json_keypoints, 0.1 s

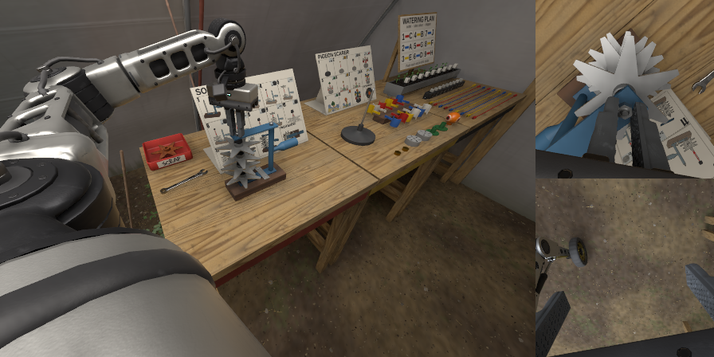R 160 -553 1091, 0 0 -100, 0 -100 0, 110. L 405 447 1020, 0 1 -100, -37 93 1, 13. Base. Head 42 43. Camera 101 56 1299, 54 50 -68, 68 -74 0
{"right": {"points": [160.2, -553.2, 1210.7, 160.2, -488.3, 1090.7, 160.2, -618.3, 1090.7]}, "left": {"points": [405.1, 446.0, 1140.4, 398.9, 462.1, 1020.5, 411.3, 431.1, 1020.3]}, "base": [0.0, 0.0, 0.000], "head": [0.742, 0.748]}

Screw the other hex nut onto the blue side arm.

{"right": {"points": [160.2, -553.2, 1210.7, 160.1, -488.3, 1090.6, 160.2, -618.3, 1090.7]}, "left": {"points": [405.1, 445.8, 1140.4, 401.4, 455.8, 1020.4, 408.9, 437.1, 1020.3]}, "head": [0.740, 0.748]}
